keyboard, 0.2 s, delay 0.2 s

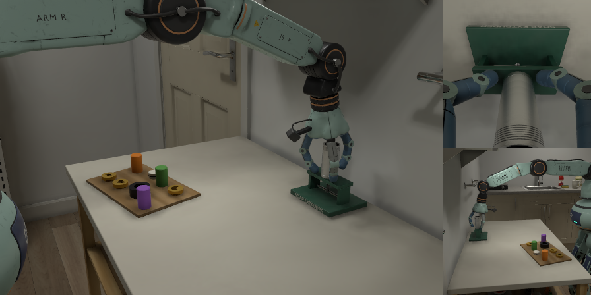R 241 373 927, 16 98 9, 2 -10 100, 51, tips 0 -34 147, 29 17 147, -29 17 147. Base. Camera 454, 0 33 95, 100 1 0

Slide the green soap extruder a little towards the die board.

> x10
